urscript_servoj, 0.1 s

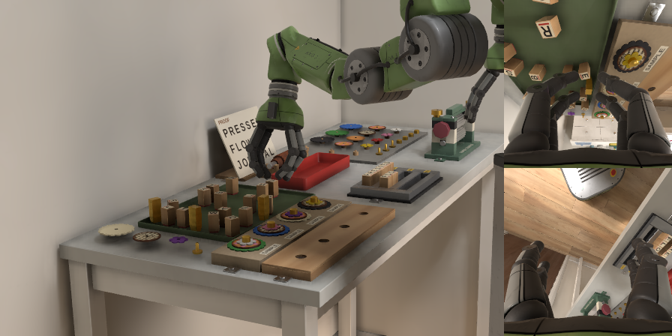R joints -10 -61 95 84 105 164 45, 341 -154 176, 0 0 -100, 34 94 0, 126, tips 18 -74 147, 18 74 147, -18 74 147, -18 -74 147. L joints 11 -24 82 43 40 -145 88, 412 331 87, -24 23 -94, -69 -72 0, 26, tips 18 21 147, 18 -21 146, -18 -21 147, -18 21 147. Torso joints 730. Base. Camera -1139 847 497, 93 -28 -24, -30 -95 -3
servoj([-0.1672, -1.0623, 1.6564, 1.4716, 1.8357, 2.8710, 0.7844]) # right
rq_move(0) # right
set_thumb([0.018, -0.074, 0.147]) # right
set_index([0.018, 0.074, 0.147]) # right
set_middle([-0.018, 0.074, 0.147]) # right
set_ring([-0.018, -0.074, 0.147]) # right
servoj([0.1893, -0.4248, 1.4347, 0.7453, 0.7063, -2.5255, 1.5410]) # left
rq_move(202) # left
set_thumb([0.018, 0.021, 0.147]) # left
set_index([0.018, -0.021, 0.146]) # left
set_middle([-0.018, -0.021, 0.147]) # left
set_ring([-0.018, 0.021, 0.147]) # left
set_torso([0.730])
set_base([0.000, 0.000, 0.0000])

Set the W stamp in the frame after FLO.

servoj([-0.1681, -1.0637, 1.6571, 1.4721, 1.8348, 2.8711, 0.7847]) # right
servoj([0.3328, -0.3772, 1.5281, 0.5399, 0.7889, -2.5439, 1.8475]) # left
set_thumb([0.018, 0.022, 0.147]) # left
set_index([0.018, -0.022, 0.147]) # left
set_base([0.000, 0.000, 0.0001])
